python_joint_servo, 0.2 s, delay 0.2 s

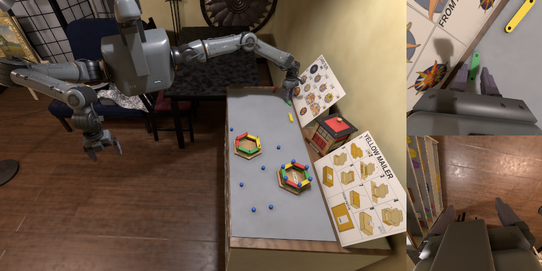R joints 132 38 -122 110 -75 29 156, 463 -223 278, 0 0 -100, 0 -100 0, 94. L joints 12 98 -81 46 -14 50 -93, 141 897 57, 21 3 -98, 12 -99 0, 32. Torso joints 524. Base. Camera 1121 44 1011, -65 16 -75, 28 96 -4
right.servo_j([2.305, 0.660, -2.136, 1.917, -1.309, 0.501, 2.731])
right.gripper.move(0.094)
left.servo_j([0.209, 1.716, -1.417, 0.794, -0.241, 0.881, -1.624])
left.gripper.move(0.032)
torso.move(0.524)
base.move(0.000, 0.000, 0.000)

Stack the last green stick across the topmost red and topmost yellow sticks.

left.servo_j([0.213, 1.647, -1.439, 0.733, -0.213, 0.877, -1.613])
